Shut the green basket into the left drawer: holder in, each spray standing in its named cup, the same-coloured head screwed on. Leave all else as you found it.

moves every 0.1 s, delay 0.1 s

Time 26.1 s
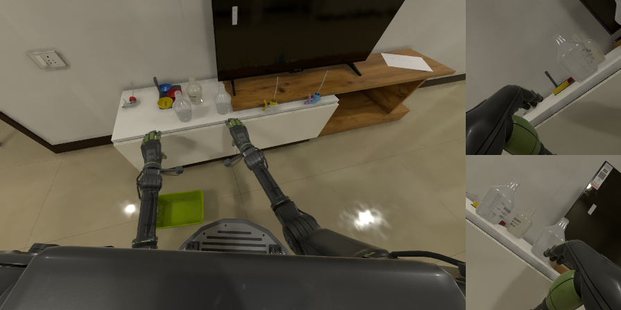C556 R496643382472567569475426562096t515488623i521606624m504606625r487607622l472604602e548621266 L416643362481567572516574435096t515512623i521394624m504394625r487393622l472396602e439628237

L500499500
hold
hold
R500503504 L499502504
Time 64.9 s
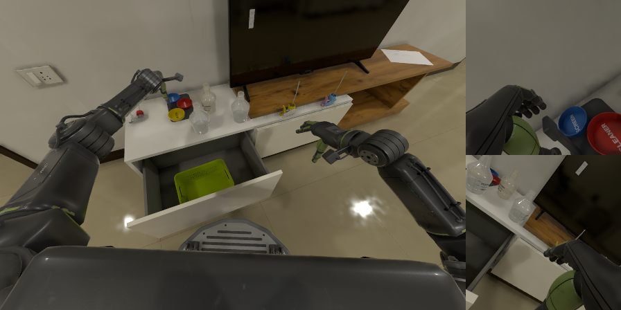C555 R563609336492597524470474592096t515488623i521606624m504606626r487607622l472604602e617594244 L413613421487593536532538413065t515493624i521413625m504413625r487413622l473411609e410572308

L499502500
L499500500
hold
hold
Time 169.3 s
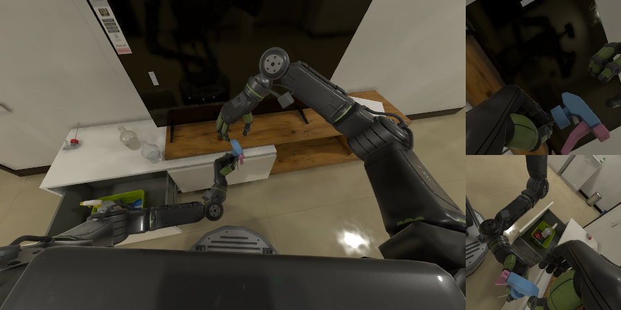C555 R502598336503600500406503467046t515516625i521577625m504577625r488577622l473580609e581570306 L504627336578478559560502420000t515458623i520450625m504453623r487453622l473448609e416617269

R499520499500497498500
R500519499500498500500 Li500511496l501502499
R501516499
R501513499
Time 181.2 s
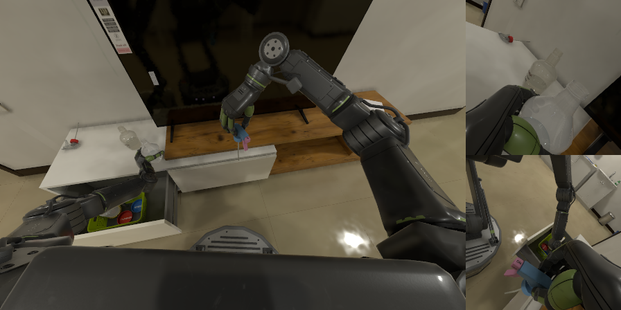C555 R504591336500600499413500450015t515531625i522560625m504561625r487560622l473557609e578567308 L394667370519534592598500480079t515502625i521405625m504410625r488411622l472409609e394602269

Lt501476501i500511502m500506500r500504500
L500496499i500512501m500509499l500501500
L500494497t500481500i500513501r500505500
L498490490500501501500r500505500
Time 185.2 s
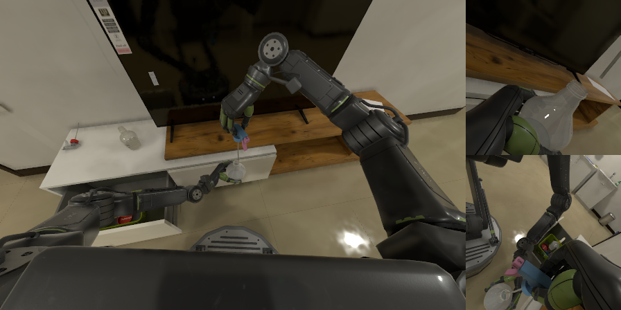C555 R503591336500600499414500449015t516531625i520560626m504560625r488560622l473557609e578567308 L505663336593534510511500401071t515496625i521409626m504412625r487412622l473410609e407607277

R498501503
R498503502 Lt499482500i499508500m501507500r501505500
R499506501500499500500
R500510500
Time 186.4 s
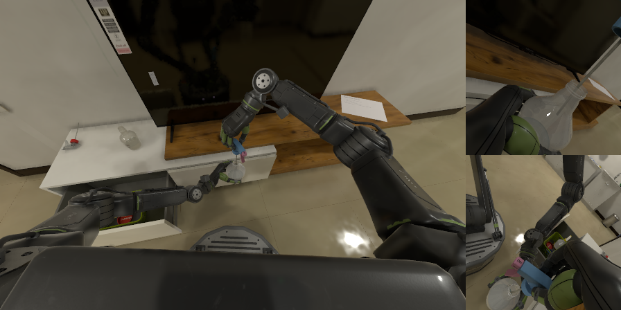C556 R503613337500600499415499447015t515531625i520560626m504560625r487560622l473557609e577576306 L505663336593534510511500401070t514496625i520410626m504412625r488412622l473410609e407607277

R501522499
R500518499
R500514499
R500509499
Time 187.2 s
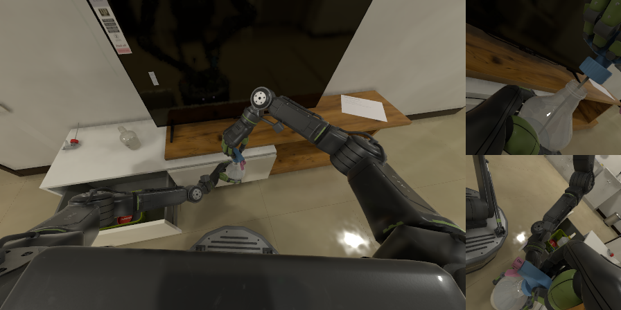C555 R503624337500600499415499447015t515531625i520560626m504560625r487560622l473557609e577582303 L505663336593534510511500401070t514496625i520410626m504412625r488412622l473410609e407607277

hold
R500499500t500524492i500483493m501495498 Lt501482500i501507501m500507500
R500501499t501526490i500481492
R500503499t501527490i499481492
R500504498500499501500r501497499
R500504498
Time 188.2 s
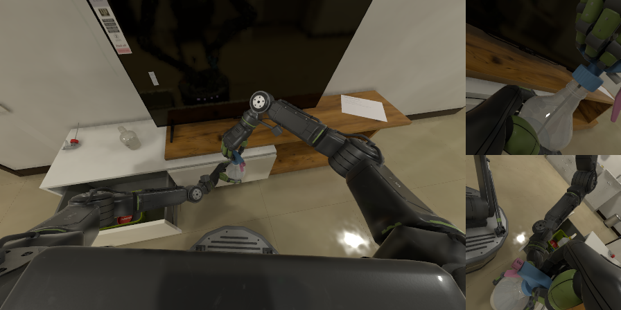C555 R502628336499600499415498447014t515531625i521559625m504560625r488560622l473557609e576584303 L505663336593534510511500401070t515496625i521410626m504412626r488412622l473410609e407607277

R500505499
R500505499 Lt501477499i500511500m500509499l500504500
R500504499
R500504500
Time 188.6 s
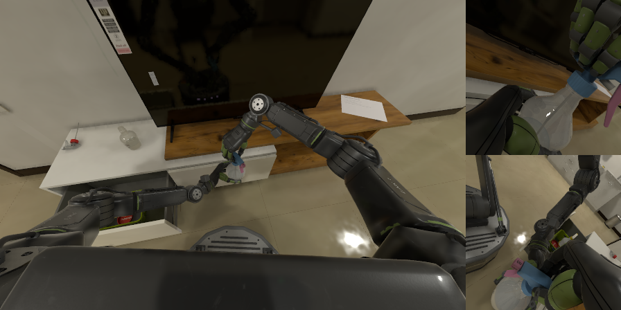C555 R502631336499600499416498446014t515531625i521559625m504560625r488560622l473557609e576585302 L505663336593534510511500401068t515495625i521411625m504412626r487412622l473415610e407607277

R500503500
R500502499
R501502499
R501501499t503527490m500494497 L501498500
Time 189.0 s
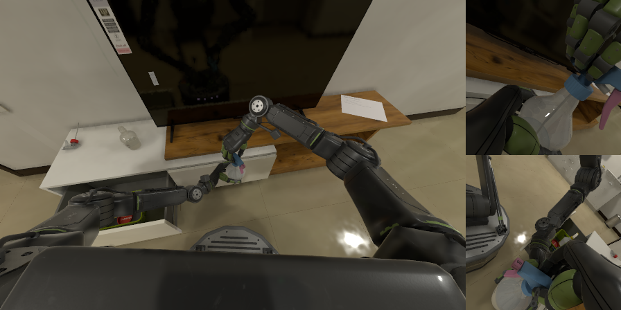C556 R502632336499600499416498446014t515531625i521560625m504560625r488560622l473557609e575585302 L505663336593534510511499401068t515495625i520411625m504412626r487412622l473415609e407607277

hold
hold
hold
R500500499500505500500
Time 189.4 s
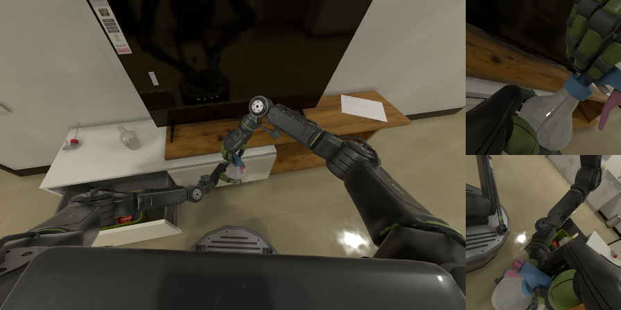C555 R502632336499600499416498446014t515531625i521559625m504560625r488560622l473557609e575586302 L505663336593534510510499401068t515495625i520411625m504412626r487412622l473415609e407607277

R500500499500512500500
R501501499500522500500
R501501499500531500500
R501501499500538500500e528506484
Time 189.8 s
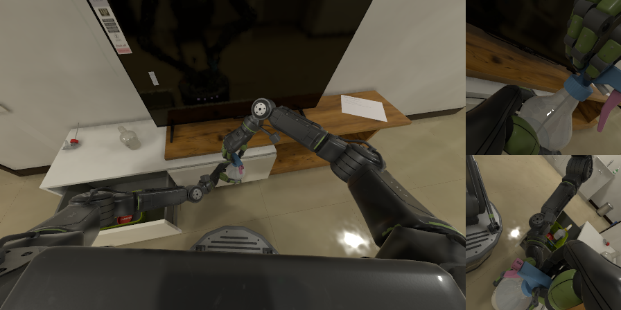C556 R502632336499600499408499462014t515531625i521559625m504560625r488560622l473557609e580587300 L505663336593534510510499401068t514495625i520411625m504412626r487412622l473415609e407607277

R500501498500543501500
R500501498500545501500
R499500498500545500500 Lt503477498i500511500
R499500498500546500500
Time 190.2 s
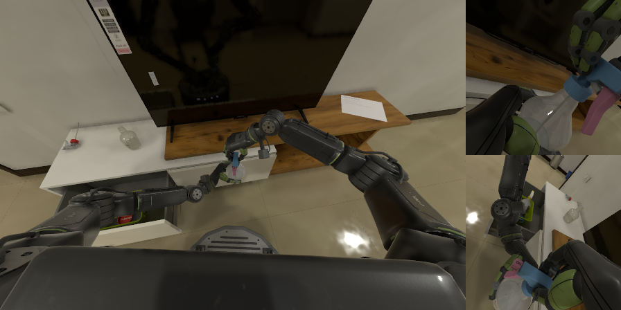C555 R502632336499600501402499521014t515531625i521559625m504560625r488561622l473557609e590590293 L505663336593534510510500401068t514495625i520412625m504412626r487412622l472415609e407607277

R499501499500546501500
R499500499500546501500
R499500499500546500500
R499500500501546500500t505527490m500495498 Lt505477499m500509499
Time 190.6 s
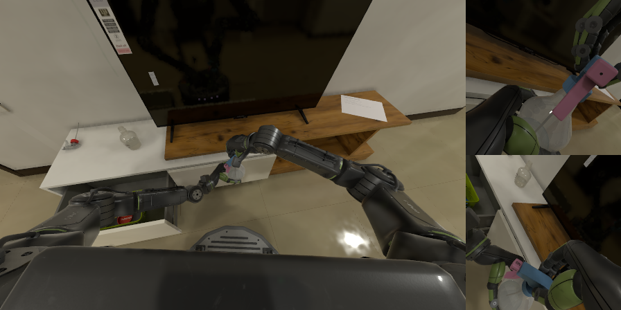C555 R502632336499600501443499582014t514531625i520559625m504560625r488560622l473557609e586599289 L505663336593534510510500401068t514495624i520412625m504412626r487412622l472415609e407607277

R499500500501545500500
R499500500500541500500
R499500499500536500500
R500500499500527500500
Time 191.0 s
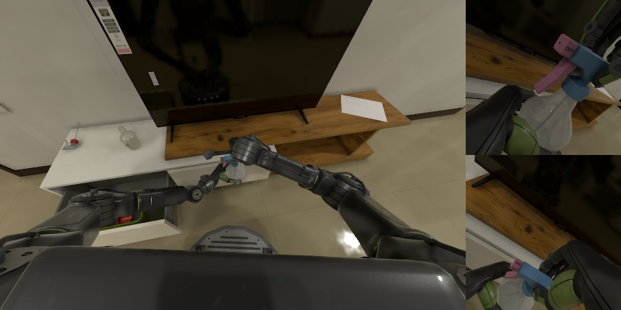C555 R502632337500600501496499600014t515531625i520559625m504560625r488560622l473557609e574605289 L505663336594534510510500401068t515495624i520412625m504413626r487413622l473415609e407607277

R500500499500517500500
hold
R500500499501503500500
hold
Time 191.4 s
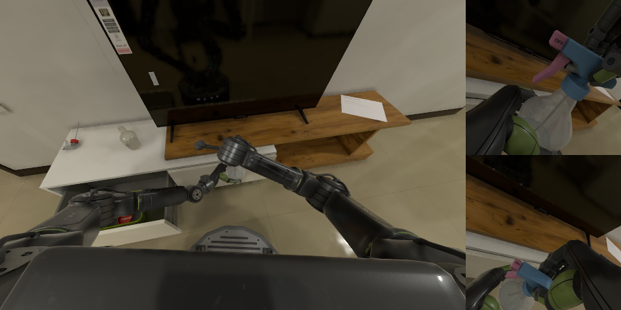C555 R502632336501600501523499597014t515531625i520559625m504560625r488560622l473557609e566607288 L505663336594534510510500401068t515495624i520412625m504413626r487413622l473415609e407607277

hold
Rt503521493i500486494m500497499r500498500 Lt502477499
Rt501507498i500495498m500499499r500499500
R500500500t500499500i500501500m500501500r500501500l500501500
Rt500497500i499503500m500503500r500503500l500504500
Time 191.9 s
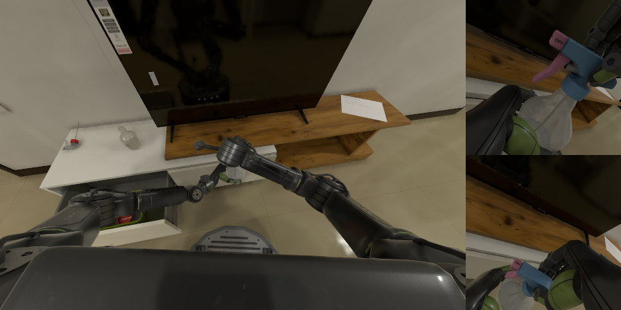C555 R502632336501600502524498597016t515530625i521560625m504561625r488561622l473557609e566607288 L505663336594534510510500401068t515495624i520412625m504413626r487413622l473415609e407607277

Rt500495500i499505500m500505500r500505500l500506500
Rt501487499i500516499m500515500r500514500l500518500
R501499499t500489500i500514500m500512501l500513500
Rt500494500i501509500m500508500l500510500 Lt500477499
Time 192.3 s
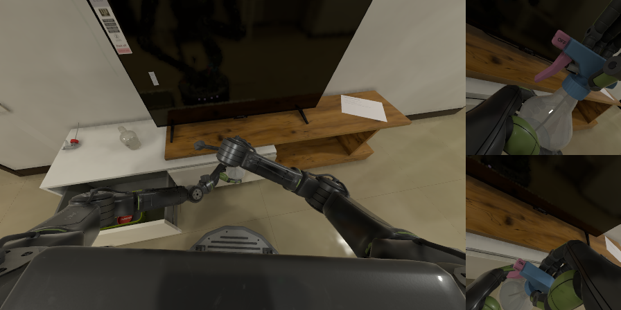C555 R502632336501600502524498597040t515519624i520574625m503573625r488573622l473572610e566608288 L505663336593534510511500401068t516495624i520412625m504413626r487413622l473415609e408607277

Rl500506500
hold
hold
hold
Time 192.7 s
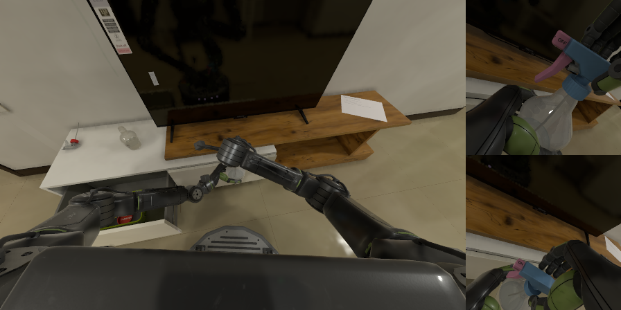C555 R502632336500600502524498597043t515518625i521576625m503575625r488576622l473578610e566608288 L505663336593534510511500401068t516495624i520412625m504413626r487413622l473415609e407607277

R500497500
R500492500500499500500
R500488499500497500500e502494506
R501485500499491500500e509491507
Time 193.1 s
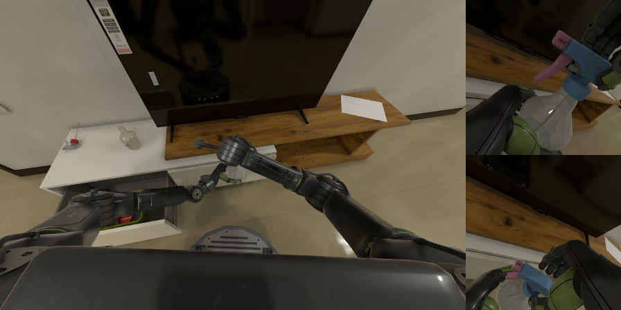C555 R502630337500600502523498597043t515518625i521576625m503575625r488576622l473578610e565607289 L505663336593534510511500401068t516495624i520412625m504413626r487413622l473415609e407607277

R501484500499482500500e516490506
R500488500499470500500e527489503
R500493500499459500500e536487501 Lt499477499
R500497499499453501500e539484499
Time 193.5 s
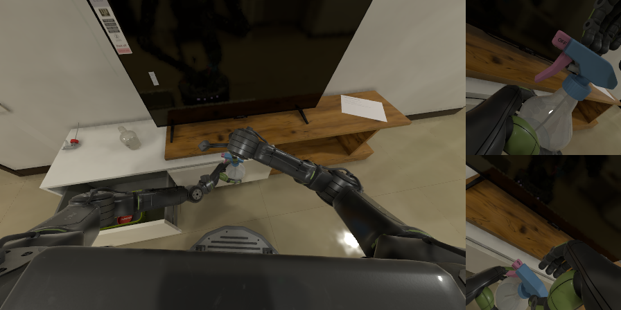C555 R502625337501600500488500599043t515518625i521576625m503575625r488576622l473578610e572603291 L505663336593534510511500401068t516495624i520412625m504413626r487413622l473415609e408607277

R500498498499450501500
R501499498500449501500
R501499499500449501500
R501499499500450501500
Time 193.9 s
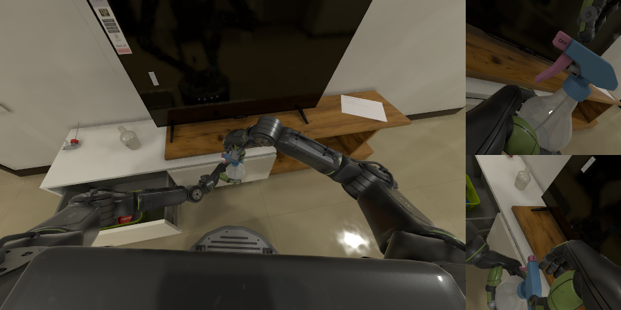C555 R502625336501600500423501564043t515518625i521576625m503575625r488576622l473578610e587595291 L505663336593534510511500401068t514495624i520412625m504413626r487413622l473415609e407607277

R501499499500450501500
R501499499500449501500
R501499499500448501500
R501499499500448500500
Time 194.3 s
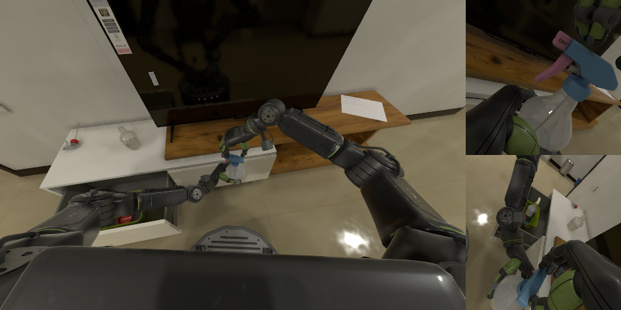C555 R502625336500600500400500494043t515518625i521576625m503575625r488576622l473578610e587588297 L505663336593534510511500401068t514495624i520412625m504413626r487413622l473415609e407607277

R501499499500447500500
R501498499500448500500
R501499500500450501500
R501503500500457500500e462480514
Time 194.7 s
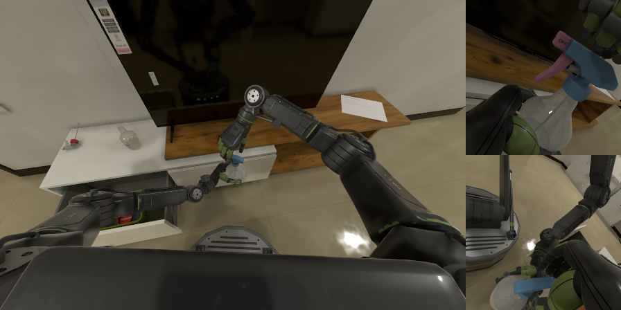C556 R502625336500600500434500425043t515518625i521576625m503575625r488576622l473578610e571582305 L505663336593534510511500401068t514495624i520412625m504413626r487413622l473415609e407607277

R501508500500465500500
R501512500500477500500
R501514499501487500500
R501512499501494500500 Lt501477499
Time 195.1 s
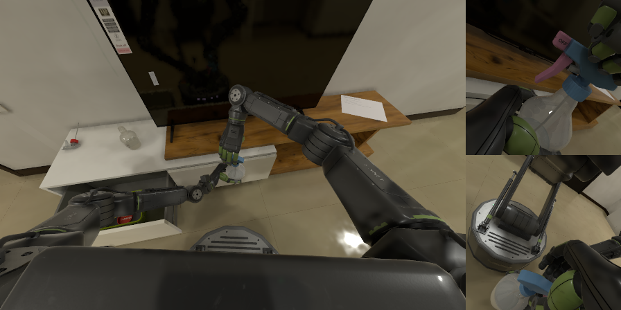C556 R503629336500600499473499404043t515518625i521576625m503575625r488576622l473578610e558577309 L505663336593534510511500401068t514495624i520412625m504413626r487413622l473415609e408607277

R501509500
hold
R500501499
hold
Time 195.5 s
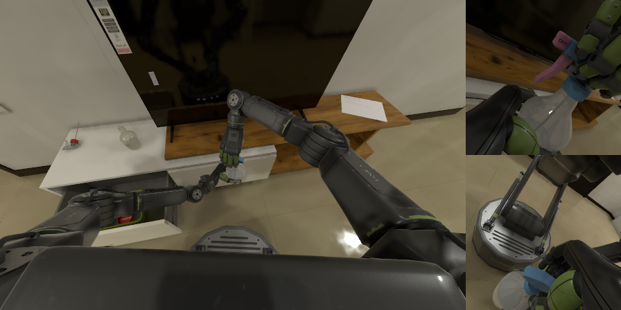C556 R503633336500600500476500403043t515518625i521576625m503575625r488576622l473578610e555578308 L505663336593534510511500401068t515495624i520412625m504413626r487413622l473415609e407607277

hold
Rt500506500i500496500m501496500r500495500l499498500
Ri500495500l499497500
Rt500506500m500496500r500494500
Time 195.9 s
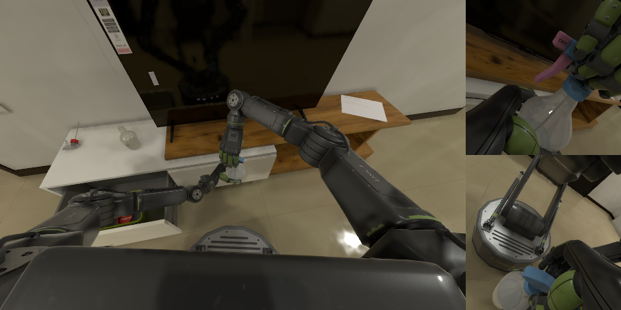C556 R503633336500600500476500403036t515522625i521573625m504572625r488572622l472576610e555578308 L505663336593534510511500401068t515495624i520412625m504413626r487413622l473415609e407607277

Rt500505500i500495500m500496500r500494500l500497500
Rt500505500i500495500m500496500r500494500l500496500
Rt500505500i500495500m500496500r500494500
Rt500505500i500495500m500496500r500494500l500496500
